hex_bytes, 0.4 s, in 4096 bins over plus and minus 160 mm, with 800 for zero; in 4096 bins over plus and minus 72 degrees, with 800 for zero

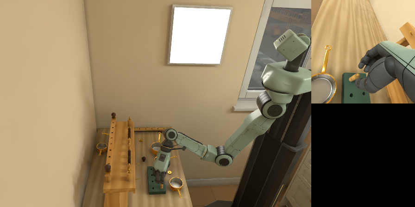R 94 1039 915, 0 100 0, -41 0 -91, 29, tips 19 33 148, 31 81 149, 8 81 150, -13 48 80. Base. Camera 1147, 3 51 86, 100 -5 0

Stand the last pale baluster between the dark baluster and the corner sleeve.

80A807983800800800C617FE81D7FF8007EE8008007E0806800800800800800800
